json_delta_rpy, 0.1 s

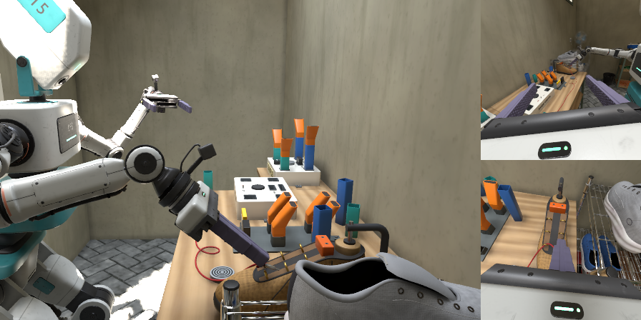R 587 -534 124, 75 -10 -66, -14 -99 0, 0. L 439 274 323, 32 -94 -15, -94 -33 7, 128. Base. Camera 445 -1091 431, 18 96 -22, 98 -18 1

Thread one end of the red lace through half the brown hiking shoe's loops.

{}
